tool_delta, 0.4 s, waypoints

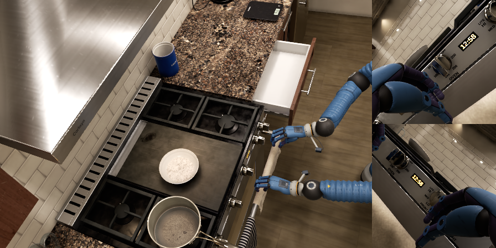R 203 1497 946, -62 79 3, -78 -62 5, 25, tips 15 21 144, 23 62 142, 6 61 142, -11 62 137. L 100 1496 721, -59 78 19, 75 62 -23, 25, tips 15 -21 144, 23 -61 142, 6 -61 142, -11 -62 137. Camera 2310, -14 79 60, 99 17 0

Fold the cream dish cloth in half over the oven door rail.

R497499481495501499502t500498500i500502500m500502500r500502500 L499501500t500500500i500500500m500500500r500500500
